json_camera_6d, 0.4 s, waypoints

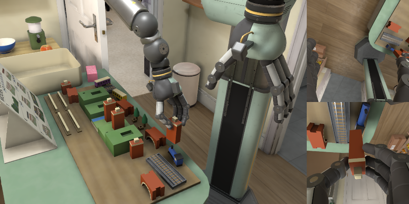R 65 64 943, 24 94 24, 75 -34 57, 17, tips 0 -18 144, 23 16 146, 0 17 146, -23 17 146. L 176 -13 569, -2 85 53, -76 -36 54, 126, tips 0 76 145, 23 -74 147, 0 -74 147, -23 -74 147. Base. Camera 729, 2 -85 -53
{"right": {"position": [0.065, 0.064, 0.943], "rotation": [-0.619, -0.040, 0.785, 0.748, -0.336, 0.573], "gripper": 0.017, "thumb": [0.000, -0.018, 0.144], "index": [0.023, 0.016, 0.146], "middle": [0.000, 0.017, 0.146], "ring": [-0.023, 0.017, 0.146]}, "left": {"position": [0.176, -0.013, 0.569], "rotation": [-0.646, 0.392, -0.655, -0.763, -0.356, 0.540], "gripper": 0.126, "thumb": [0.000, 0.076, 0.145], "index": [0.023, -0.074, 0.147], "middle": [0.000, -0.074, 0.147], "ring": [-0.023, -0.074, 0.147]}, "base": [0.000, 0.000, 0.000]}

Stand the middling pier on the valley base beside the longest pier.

{"right": {"position": [-0.024, -0.015, 1.002], "rotation": [-0.861, 0.132, 0.491, 0.377, -0.484, 0.790], "gripper": 0.002, "thumb": [0.000, 0.003, 0.135], "index": [0.023, 0.005, 0.142], "middle": [0.000, 0.005, 0.142], "ring": [-0.023, 0.005, 0.142]}, "left": {"position": [0.175, -0.014, 0.570], "rotation": [-0.646, 0.392, -0.655, -0.763, -0.356, 0.540], "gripper": 0.126, "thumb": [0.000, 0.076, 0.145], "index": [0.023, -0.074, 0.147], "middle": [0.000, -0.074, 0.147], "ring": [-0.023, -0.074, 0.147]}, "base": [0.000, 0.000, 0.000]}
